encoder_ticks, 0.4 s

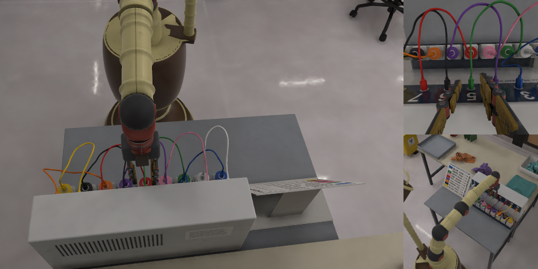R joints -12 24 46 25 0 81 -3, 770 155 979, 5 1 -100, -26 97 0, 40. Torso joints 93. Base. Camera 1243 291 1904, -57 1 -82, -10 99 8
1915,2321,2576,2338,2049,2965,2011,40,93,0,0,2048

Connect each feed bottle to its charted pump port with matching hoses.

1919,2066,2718,2460,2057,2812,2011,40,93,0,0,2048
